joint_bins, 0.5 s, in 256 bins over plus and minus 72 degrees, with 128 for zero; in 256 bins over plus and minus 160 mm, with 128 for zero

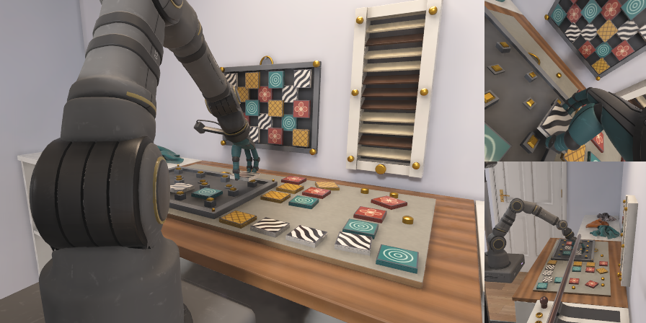R joints -35 27 -18 98 -13 22 32, 560 165 68, 0 0 -100, 100 1 0, 51, tips 13 5 104, 18 69 105, 3 69 105. Torso joints 478. Base. Camera -114 -268 270, 82 53 -21, 54 -84 -1

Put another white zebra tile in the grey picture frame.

123 135 127 118 128 134 134 116 128 128 128 128 128 128 128 128 128 128 128 128 128
